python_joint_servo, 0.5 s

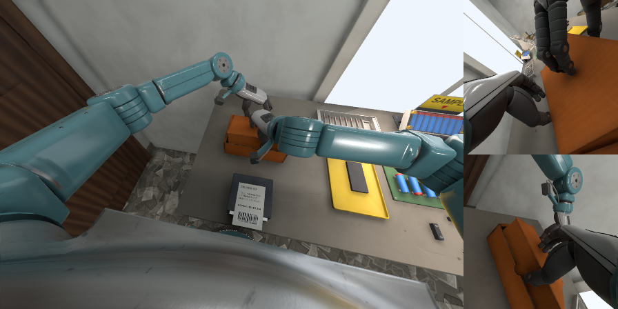R joints 78 27 -88 122 24 -78 66, 471 -8 903, 22 1 -97, 85 49 20, 62, tips 16 8 125, 21 86 125, 4 83 125. L joints 76 17 -71 60 101 -57 -54, 588 6 867, 2 -17 -98, -13 98 -17, 36, tips 15 -21 124, 21 -72 125, 4 -72 125. Torso joints 266. Base. Camera 150 13 1305, 50 10 -86, 20 -98 0
right.servo_j([1.370, 0.476, -1.533, 2.138, 0.421, -1.362, 1.155])
right.gripper.move(0.062)
right.move_thumb(0.016, 0.008, 0.125)
right.move_index(0.021, 0.086, 0.125)
right.move_middle(0.004, 0.083, 0.125)
left.servo_j([1.329, 0.296, -1.234, 1.054, 1.766, -0.987, -0.939])
left.gripper.move(0.036)
left.move_thumb(0.015, -0.021, 0.124)
left.move_index(0.021, -0.072, 0.125)
left.move_middle(0.004, -0.072, 0.125)
torso.move(0.266)
base.move(0.000, 0.000, 0.000)

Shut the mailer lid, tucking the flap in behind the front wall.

right.servo_j([1.403, 0.459, -1.487, 2.006, 0.745, -1.306, 1.070])
right.move_thumb(0.015, 0.008, 0.125)
right.move_index(0.022, 0.085, 0.126)
right.move_middle(0.004, 0.086, 0.126)
left.servo_j([1.332, 0.297, -1.234, 1.057, 1.766, -0.987, -0.935])
torso.move(0.265)
